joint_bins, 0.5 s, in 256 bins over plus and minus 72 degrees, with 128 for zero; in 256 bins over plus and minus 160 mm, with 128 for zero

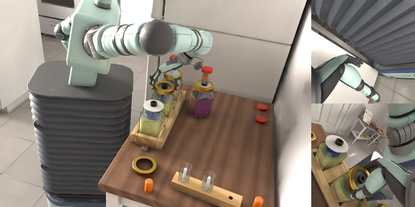R joints 122 84 -110 127 -77 108 23, 309 -251 962, -1 0 -100, -100 7 1, 69, tips 12 -1 104, 18 81 105, 3 81 105. L joints -43 24 -6 97 96 -40 -96, 53 285 513, 0 0 -100, -65 76 0, 81, tips 13 10 103, 18 -89 104, 3 -89 105. Torso joints 181. Base. Camera 183 -1212 1521, 9 83 -55, 100 -5 8

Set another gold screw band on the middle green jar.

122 162 129 138 150 82 211 171 128 127 128 128 128 128 128 128 128 128 128 128 128 128 128 128 255 128 128 128 128 128 128 128 128 128 128 128 128 128
